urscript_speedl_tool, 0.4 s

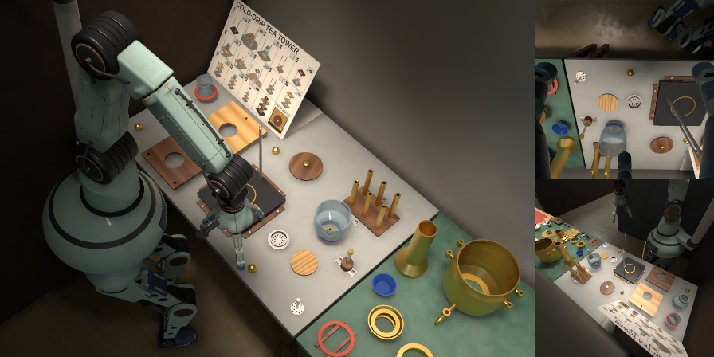R -72 1219 656, 0 100 0, -20 0 98, 142, tips 0 -82 147, 71 41 147, -71 41 147. Base. Camera 2256, 0 83 56, 100 -1 0

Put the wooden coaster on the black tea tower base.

speedl(in_tool([0.000, 0.000, 0.000, 0.00, 0.00, 0.00]), a=5)
rq_move(33)
set_thumb([0.000, 0.032, -0.001])
set_index([-0.025, -0.015, 0.000])
set_middle([0.025, -0.015, 0.000])
set_base([0.000, 0.000, 0.000])
